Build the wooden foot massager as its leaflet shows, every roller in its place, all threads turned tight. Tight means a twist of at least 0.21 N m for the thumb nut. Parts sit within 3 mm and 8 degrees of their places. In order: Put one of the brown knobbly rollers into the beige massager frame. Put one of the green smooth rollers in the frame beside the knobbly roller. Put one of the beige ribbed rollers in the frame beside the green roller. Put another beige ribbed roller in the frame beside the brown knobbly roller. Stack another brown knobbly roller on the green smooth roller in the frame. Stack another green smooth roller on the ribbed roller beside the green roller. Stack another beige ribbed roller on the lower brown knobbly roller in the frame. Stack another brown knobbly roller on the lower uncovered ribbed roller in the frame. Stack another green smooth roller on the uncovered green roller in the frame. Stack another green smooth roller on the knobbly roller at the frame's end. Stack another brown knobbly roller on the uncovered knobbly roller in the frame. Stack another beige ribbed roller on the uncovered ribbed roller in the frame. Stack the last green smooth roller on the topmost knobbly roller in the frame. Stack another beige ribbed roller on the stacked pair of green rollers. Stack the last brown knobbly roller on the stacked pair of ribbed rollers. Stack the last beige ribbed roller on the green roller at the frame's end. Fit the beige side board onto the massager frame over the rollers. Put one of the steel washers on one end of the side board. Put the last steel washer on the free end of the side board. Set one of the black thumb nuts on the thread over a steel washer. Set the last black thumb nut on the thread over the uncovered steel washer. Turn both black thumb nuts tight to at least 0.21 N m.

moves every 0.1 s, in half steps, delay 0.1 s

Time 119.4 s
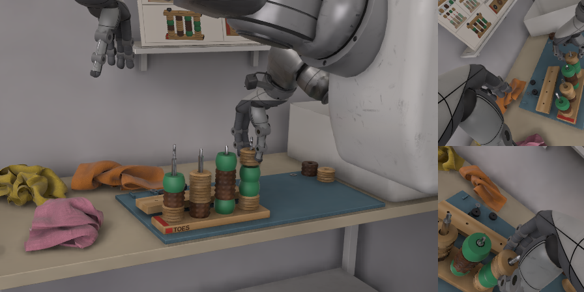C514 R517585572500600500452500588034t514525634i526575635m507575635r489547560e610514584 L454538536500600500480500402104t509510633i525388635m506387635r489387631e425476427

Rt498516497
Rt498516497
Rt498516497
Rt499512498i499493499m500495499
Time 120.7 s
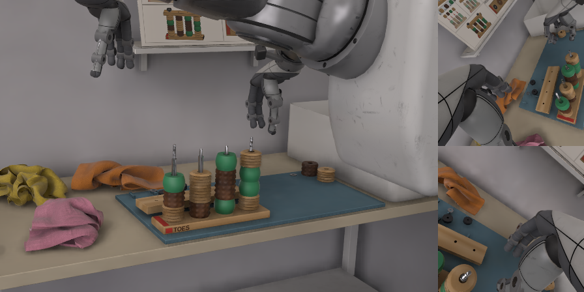C514 R525573587500600500461500592046t513519634i526581635m507581635r489546563e620505585 L455538536500600500480500402104t509510633i525388635m506387635r489387631e425476427

R554508597502516499500r500499505e547502498
R553508595502516499500r500498505e540500498
R553506595502514499500e535498496
R553506595501514502500r500499502e533500497
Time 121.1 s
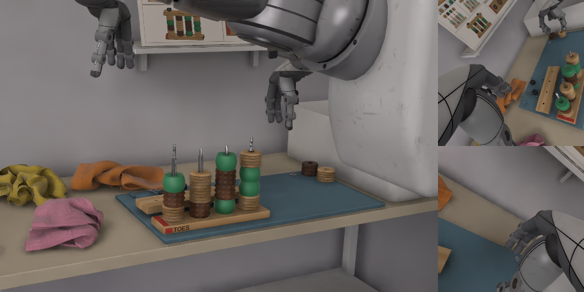C514 R536575607500600500472500596055t513515634i526586635m507586635r489544570e630504585 L454538536500600500480500402104t509510633i525388635m506387635r489387631e425477426

R556508596501516502500e526504500
R555510594503516501500e522506495
R553508595502516499500e513506495
R552508593502516499500e504508500
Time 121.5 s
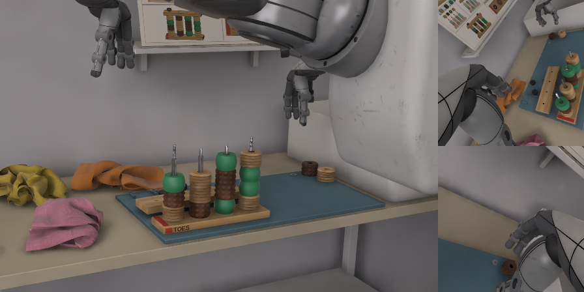C514 R547577627500600500482500598055t513515634i526586635m507586635r489543571e637504584 L455538536500600500480500402104t509510633i525388635m506387635r489387631e425476427

R550510592502516499500e499508498
R544534579503516501500
R534558560503514501500
R520586533502514499500
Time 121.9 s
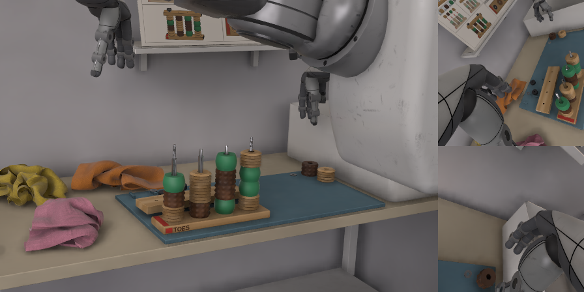C514 R556582645500600500494500600055t513515634i526586635m507586635r489543571e638506583 L455538536500600500480500402104t509510633i525388635m506387635r489387631e425476427

R507598510502514499500
R500592496503512501500e467558499
R500572494501508502500
R500540496
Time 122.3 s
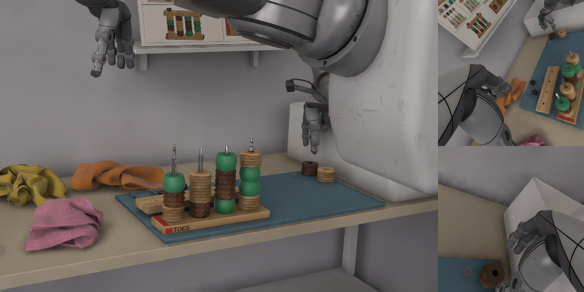C514 R558601648500600500503500600055t513515634i526586635m507586635r489543571e633517583 L455538536500600500480500402104t509510633i525388635m506387635r489387631e425476427

R500514496
R501500497502500499500
hold
R501500497t500502500i500498500m500498500
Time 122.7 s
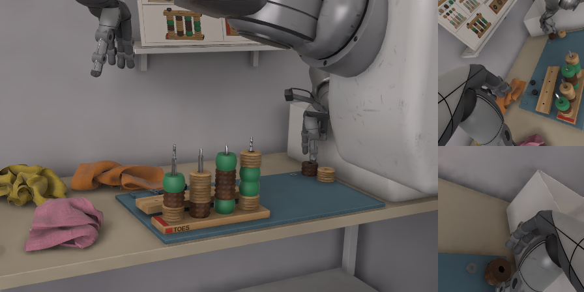C514 R558604648500600500503500600055t513515634i526586635m507586635r489543571e632521583 L455538536500600500480500402104t509510633i525388635m506387635r489387631e425476426

R502516499t501505500i500495500m500495500
R502534499t501508500i500492500m500492500
R501538497t502510500i500490500m500490500
R501530497t500501500i500499500m500499500
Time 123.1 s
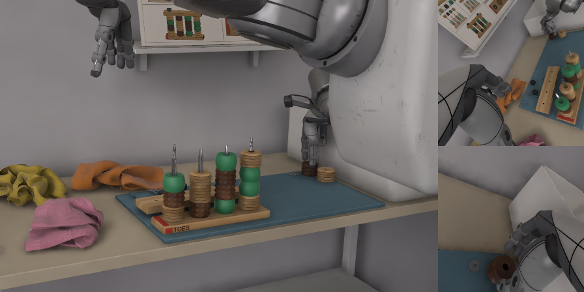C514 R558609648500600500503500600042t514521634i526580635m507580635r489543571e631523582 L455538536500600500480500402104t509510633i525388635m506387635r489387631e425476427

R503516497t500504499i499498499m500498499r500500499
Rt501510498i499497499m500496498r500500497
Rt501516497i499492499m500492498
Rt501514497r500500497
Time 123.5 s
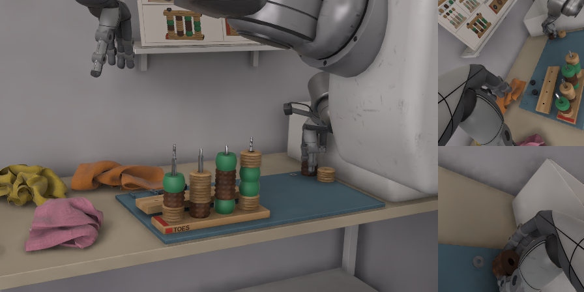C514 R558612648500600500503500600035t514525634i525577635m507577635r489543569e630526582 L455538536500600500480500402104t509510633i525388635m506387635r489387631e425476427

Rt501513497i499492498m500492498r500500497
R502492499t501514497i499491498r500500497
R502460499t501514497r500500497
R500422500500498500500t501514497i499492499r500501497e510454509
